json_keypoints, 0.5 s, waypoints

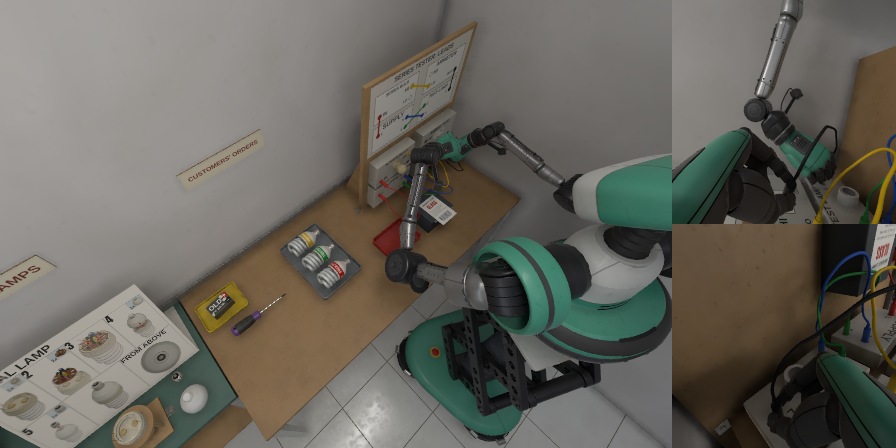R 696 -74 90, 80 -3 -60, -36 77 -52, 1, tips 18 35 124, 17 57 126, 6 45 63, -10 43 56, -22 42 51. L 579 43 228, 63 -23 -74, 7 97 -24, 1, tips 11 -35 124, 17 -57 126, 6 -44 65, -10 -42 58, -21 -41 53. Base. Camera -120 605 1053, 54 -12 -84, -28 -96 -4
{"right": {"points": [599.9, -70.7, 161.4, 699.9, -82.0, 95.2, 692.3, -65.8, 84.2], "thumb": [17.9, 34.9, 124.0], "index": [17.5, 57.0, 126.2], "middle": [6.4, 44.9, 62.6], "ring": [-10.2, 43.4, 55.7], "little": [-22.0, 41.6, 50.8]}, "left": {"points": [502.7, 70.0, 316.5, 579.3, 52.9, 225.1, 577.9, 32.7, 230.0], "thumb": [10.7, -34.7, 124.5], "index": [16.8, -56.9, 125.7], "middle": [6.4, -44.2, 65.2], "ring": [-9.8, -42.4, 58.4], "little": [-21.2, -40.9, 53.0]}, "base": [0.0, 0.0, 0.000]}

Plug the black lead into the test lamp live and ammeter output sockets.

{"right": {"points": [602.5, -67.7, 161.8, 702.7, -79.7, 96.0, 695.4, -63.8, 85.2], "thumb": [17.5, 48.8, 119.2], "index": [18.9, 41.8, 120.6], "middle": [6.4, 44.9, 62.4], "ring": [-10.3, 43.7, 55.5], "little": [-21.3, 40.8, 51.5]}, "left": {"points": [503.9, 70.2, 316.0, 580.3, 52.7, 224.6, 578.9, 33.3, 229.3], "thumb": [14.2, -43.4, 121.9], "index": [17.3, -49.2, 123.7], "middle": [6.4, -44.1, 65.2], "ring": [-9.9, -42.4, 58.3], "little": [-20.8, -40.9, 53.1]}, "base": [-0.1, 0.2, 0.000]}
